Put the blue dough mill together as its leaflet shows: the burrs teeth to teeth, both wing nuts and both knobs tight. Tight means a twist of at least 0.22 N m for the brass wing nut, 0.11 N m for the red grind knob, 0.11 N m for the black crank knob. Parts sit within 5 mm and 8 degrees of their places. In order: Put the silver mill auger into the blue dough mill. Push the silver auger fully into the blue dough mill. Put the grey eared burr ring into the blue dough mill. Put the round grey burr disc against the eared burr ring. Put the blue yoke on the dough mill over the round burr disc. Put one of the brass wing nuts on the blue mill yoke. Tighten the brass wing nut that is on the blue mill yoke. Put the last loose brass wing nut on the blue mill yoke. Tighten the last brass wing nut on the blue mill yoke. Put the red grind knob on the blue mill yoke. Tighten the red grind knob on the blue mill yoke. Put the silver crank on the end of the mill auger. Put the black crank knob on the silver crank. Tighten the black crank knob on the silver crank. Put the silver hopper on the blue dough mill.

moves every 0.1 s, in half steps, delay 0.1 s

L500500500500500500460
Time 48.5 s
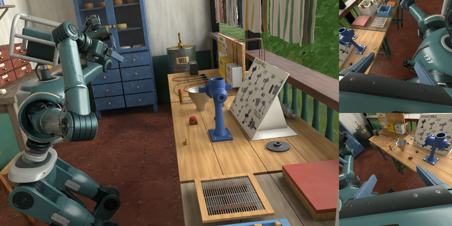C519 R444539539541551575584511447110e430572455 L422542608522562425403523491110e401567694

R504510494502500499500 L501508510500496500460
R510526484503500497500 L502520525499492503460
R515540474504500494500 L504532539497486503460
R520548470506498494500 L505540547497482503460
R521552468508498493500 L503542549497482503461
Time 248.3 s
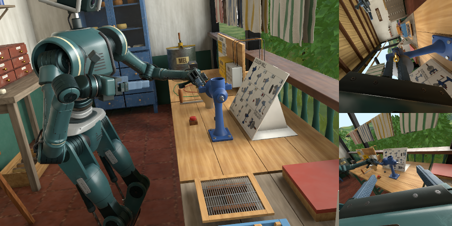C519 R472552481579515560561500421110e393600481 L529590589504501400550587503013e464585683

L491502499500502494500
L491502499500504454500
L491504499503504411500e487528479
L493504498504502387500e483534474
L494506500504502383500
L496508499504502383500
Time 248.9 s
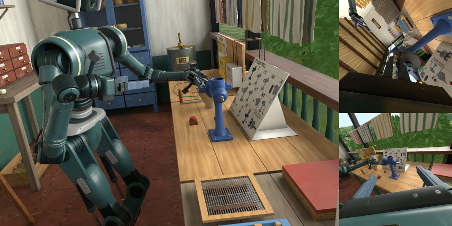C519 R472552481579515560561500421110e393600482 L528589589503500400591542503013e461590679

L500510500504500383500
L502512499504500383500e488528470
L504512501506498381500e488528468
L508510499504496381500e488526470
L511510501504496383500e491522471
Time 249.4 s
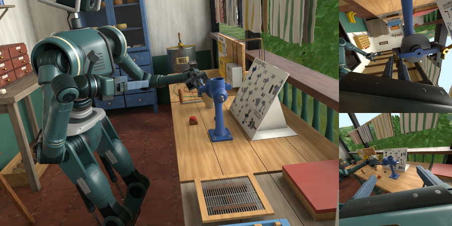C519 R472552481579515560561500421110e393600482 L527589588501500400587451501013e459596673

L513508500504496381500
L515506500502496382500
L517504501502496382500
L517500501500496382500
L517498501499494380500e496516468
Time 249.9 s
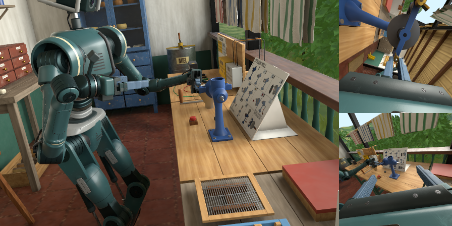C519 R472552481579515560561500421110e393600482 L526590588500501400502400499013e457600667

L517496501499494380500e495516466
L517492501497496379500
L515490500497496379500
L513488500497498379500
L511486501497498379500
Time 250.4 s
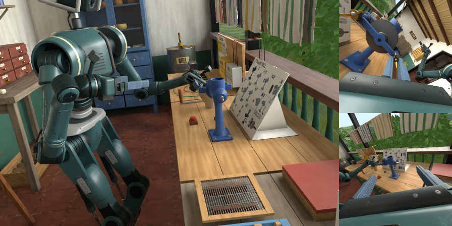C519 R472552481579515560561500421110e393600481 L527592588501503400410457498013e455604660

L508484499497500381500
L504484501497500379500e501508470
L502484499497502379500e499510471
L500484500497502381500e500508475
L496486499498504383500e500506481
